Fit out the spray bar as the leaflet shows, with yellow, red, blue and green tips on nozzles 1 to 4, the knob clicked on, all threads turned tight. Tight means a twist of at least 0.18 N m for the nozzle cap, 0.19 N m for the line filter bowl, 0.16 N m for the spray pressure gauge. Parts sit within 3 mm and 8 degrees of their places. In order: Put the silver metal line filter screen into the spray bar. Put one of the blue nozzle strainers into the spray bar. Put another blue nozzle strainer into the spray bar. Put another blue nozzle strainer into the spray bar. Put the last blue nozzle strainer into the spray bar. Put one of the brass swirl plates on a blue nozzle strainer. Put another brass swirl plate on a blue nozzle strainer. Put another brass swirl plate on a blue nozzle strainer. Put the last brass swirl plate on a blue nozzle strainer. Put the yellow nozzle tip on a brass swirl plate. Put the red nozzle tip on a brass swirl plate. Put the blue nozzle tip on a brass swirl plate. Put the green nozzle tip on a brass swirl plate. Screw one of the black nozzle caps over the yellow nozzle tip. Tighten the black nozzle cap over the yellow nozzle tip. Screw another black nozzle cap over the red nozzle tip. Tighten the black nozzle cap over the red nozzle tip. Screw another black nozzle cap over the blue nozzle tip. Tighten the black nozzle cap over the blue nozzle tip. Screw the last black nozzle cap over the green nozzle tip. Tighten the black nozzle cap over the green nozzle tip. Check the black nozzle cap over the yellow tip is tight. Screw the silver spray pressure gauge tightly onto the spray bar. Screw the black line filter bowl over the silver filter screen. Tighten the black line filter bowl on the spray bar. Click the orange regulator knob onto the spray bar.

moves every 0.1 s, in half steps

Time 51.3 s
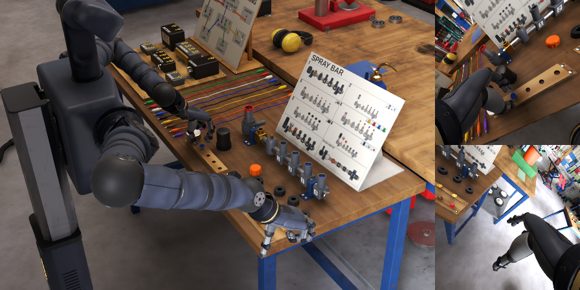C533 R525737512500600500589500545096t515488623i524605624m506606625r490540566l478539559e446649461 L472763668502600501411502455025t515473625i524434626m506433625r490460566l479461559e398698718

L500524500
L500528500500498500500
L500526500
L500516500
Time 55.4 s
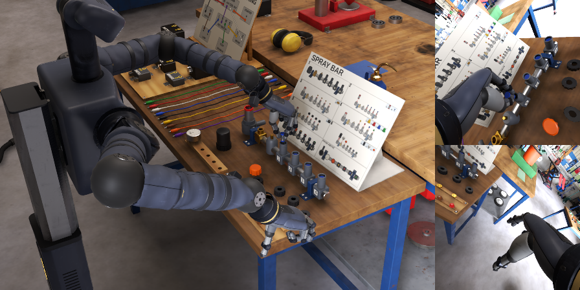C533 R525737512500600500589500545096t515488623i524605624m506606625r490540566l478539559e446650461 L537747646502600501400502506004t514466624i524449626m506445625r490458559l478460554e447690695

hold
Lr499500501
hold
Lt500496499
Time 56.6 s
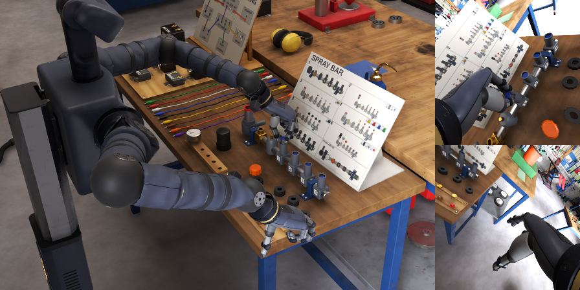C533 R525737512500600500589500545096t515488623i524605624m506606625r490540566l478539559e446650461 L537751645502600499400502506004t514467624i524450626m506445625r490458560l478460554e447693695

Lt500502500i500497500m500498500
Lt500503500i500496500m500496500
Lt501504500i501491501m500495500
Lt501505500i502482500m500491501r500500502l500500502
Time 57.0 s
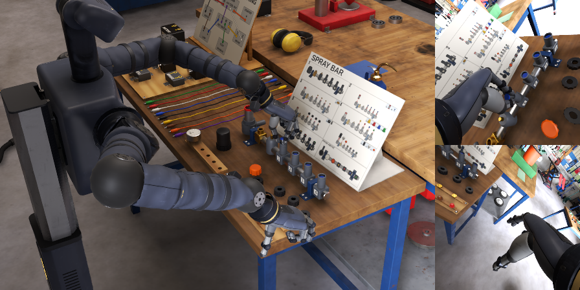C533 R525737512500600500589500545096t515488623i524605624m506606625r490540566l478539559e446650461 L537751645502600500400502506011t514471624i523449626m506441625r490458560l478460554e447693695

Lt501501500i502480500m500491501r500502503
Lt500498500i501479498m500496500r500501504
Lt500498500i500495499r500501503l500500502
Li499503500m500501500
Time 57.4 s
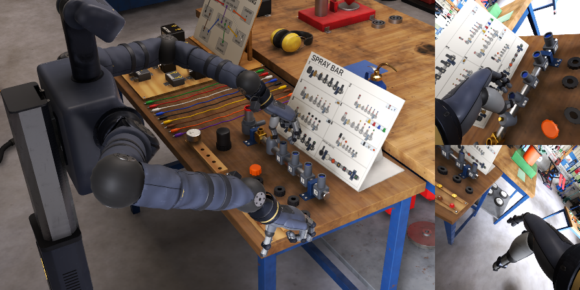C533 R525737512500600500589500545096t515488623i524605624m506606625r490540566l478539559e446650461 L537752645502600500400502505023t515471624i524431625m506435625r490460564l478460557e447693695

Li500506501r500500502
Ll501500501
Li500502500
hold
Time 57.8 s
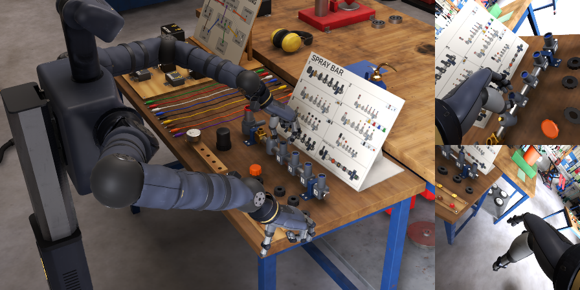C533 R525737512500600500589500545096t515488623i524605624m506606625r490540566l478539559e446650461 L537752645502600500400502505021t515471624i524436625m506435625r490460566l478460558e447693695

R503500503t500504501i500493501m500496500 L499498502500498500500t500504500i500496500m500496500l500501501
R511502518t500512501i500485501m500488500 L496486505500490500500t500512500i500487500m500488500
R519506538i500486500m500488500 L490474511500484500500t500519500i500481500m500481500
R517512563t500513500i500489500m500488500 L472468526500480500500l501500501e479474524
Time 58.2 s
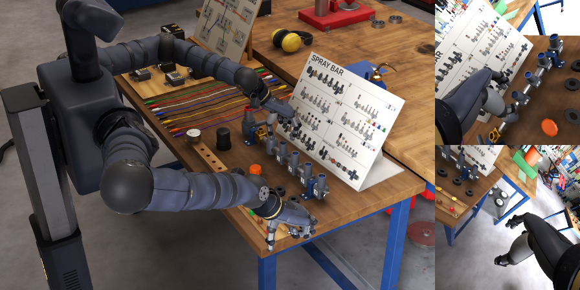C533 R528738517500600500589500545078t515499624i524590625m506594625r490540566l478539559e450652460 L535748647502600500400502497051t515486625i524420626m506420626r490460566l478461559e447692695

R509516584t500512500i500488500m500488500 L453466545500480500500
R500518593501500498500t500513500i500488500m500488500 L439466561499480502500
R490520596t500513500i500488500m500488500 L432466568499480502500
R486522595t500511500i500488500m500488500 L430468569499478502500
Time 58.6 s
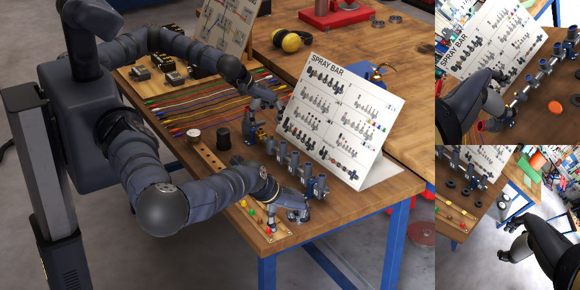C533 R527742537501600500589499545046t515515624i524575625m506579625r490540566l478539559e464666460 L522741660502600500402502482060t515491624i524416625m506415626r490460566l479461560e436687705

R487522593501500498500t500510500i500490500m500488500 L430468569499478502500e427478547
R485524592t500509500i500495500m500490500 L430470569501480503500e427478540
R481524593t500504500i500497500m500495500 L427472570501480503500e421482539
R479524592t500503500m500497500 L427474570499480502500e421482534
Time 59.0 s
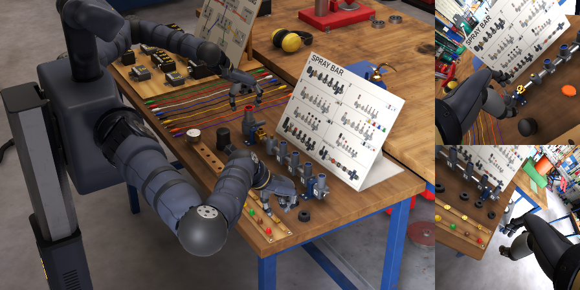C533 R524747555501600501589499545028t515524624i524567625m506568625r490540566l478539559e481684466 L509735673501600500405502468060t515491624i524416625m506415626r490460566l479461560e419683714

R479522592501500498500i500498500 L427476570499480502500
R479522592t501510498i499495499m500494498r500500498l501501499e570582573 L429474571499480502500
R475526591t500503499i500499499m500498499r500501500l501500500e563580581 L427478572499480502500
R475526591t499500500i500502500m500501500r500500501 L427478572499480502500
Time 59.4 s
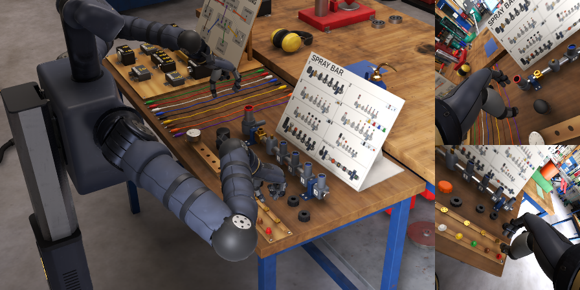C533 R519752577502600501589498545019t516530623i523564625m506564624r490540565l479539559e496703481 L491729690501600500412501452060t515491624i524416625m506415626r490460566l479461560e401680719

R473528590t499497501r500500501l500500501 L427480570499480502500
R474526588501500498500 L429482571499480502500
R474526588 L433488566499480502500
R472528588501498498500e521554600 L446496551
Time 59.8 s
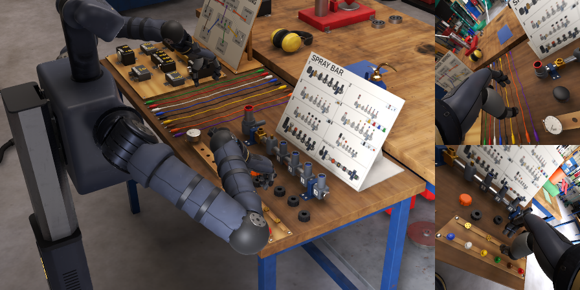C533 R513758596502600502589497545024t515528624i523566625m506566625r490540566l479539560e503719502 L476726704501600499420500440060t515491624i524416625m506415626r490460566l479461560e382680720

R470530587e515546598 L462504536502496501500
R471532583501500498500e508542594 L481506519
R470532576
R472528556
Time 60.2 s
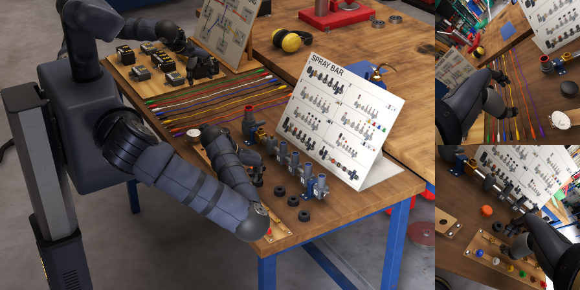C533 R507765614503600502589496545024t515528624i523566625m506566625r490540566l479539560e505729522 L472727708500600500420500440060t515491624i524416625m506415626r490460566l479461560e375681719

R478524535
R486516516
hold
hold
hold
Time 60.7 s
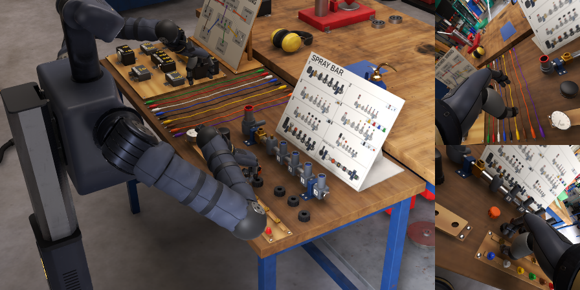C533 R504768617504600502589496545024t515528624i523566625m506566625r490540566l479539560e504732528 L472727708500600500420500440060t515491624i524416625m506415626r490460566l479461560e375681719

hold
R501510498 L500500500
R501518498
R501522498
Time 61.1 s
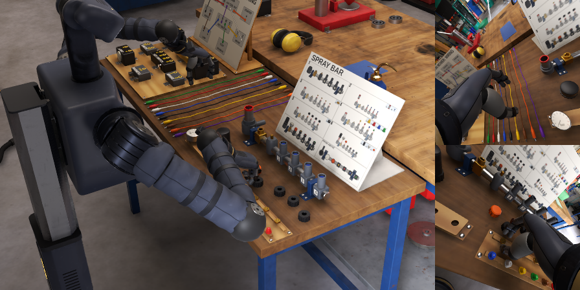C533 R504770617503600502589496545024t515528624i523566625m506566625r490540566l479539560e503732527 L472727708500600500420500440060t515491624i524416625m506415626r490460566l479461560e375681719

R500522500
R498514499
hold
R500504500500498500500
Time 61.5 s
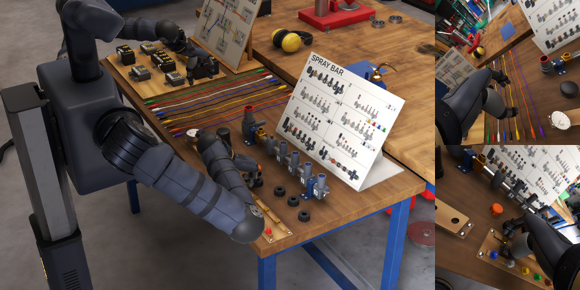C533 R504772617504600502589496545024t515528624i523566625m506566625r490540566l479539560e502733526 L472727708500600500420500440060t515491624i524416625m506415626r490460566l479461560e375681719

R500504500t500505500i500496500m500497500
Rm500496500
Rt500505500i500495500
Rt500504500i500495500m500496500
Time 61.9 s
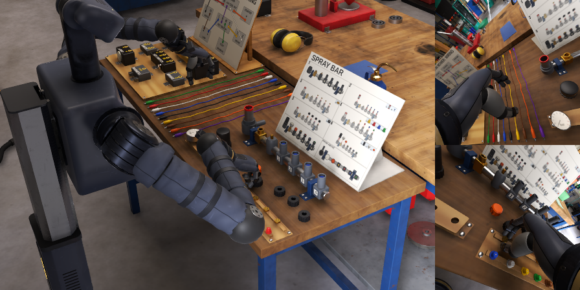C533 R505772617504600502589495546015t515532624i523562625m506563625r490540566l479539560e502733526 L472727708500600500420500440060t515491624i524416625m506415626r490460566l479461560e375681719

Rt500504500i500495500m501496501
Rt500499500i500499500
Rm500496501
Rt501504499i500497499m500500499r500500499l500500499
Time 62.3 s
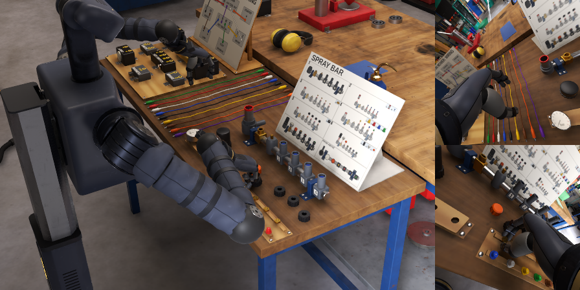C533 R504772617504600502589495546012t515532625i524560626m506558626r490540566l479539560e502733526 L472727708500600500420500440060t515491624i524416625m506415626r490460566l479461560e375681719

Rm500501499r500500498l500500498
Rr500500497
Rl500500498
hold
Rr500501499
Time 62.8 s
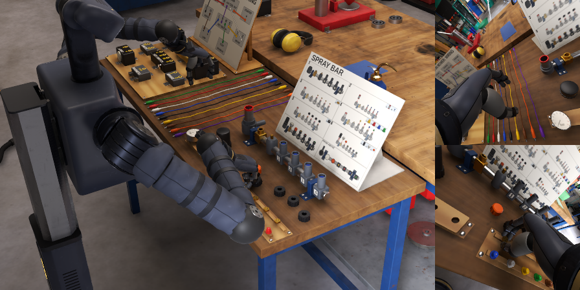C533 R504772617504600502589495546010t515534624i524560626m506559624r490540563l479539557e502733526 L472727708500600500420500440060t515491624i524416625m506415626r490460566l479461560e375681719

R500498500
R501478503500490500500
R505452504500478500500e522466491
R518428515500472500500e535450497
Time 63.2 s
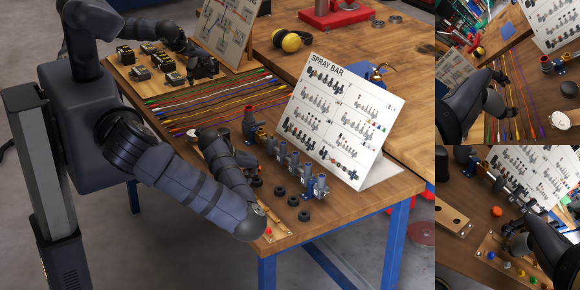C533 R505767617504600502585495553011t515534624i524560626m506559625r490541563l478539557e505730525 L472727708500600500420500440060t515491624i524416625m506415626r490460566l479461560e375681719

R535414529500472500500
R553420543499472502500
R565436556499472502500
R573454563500472500500
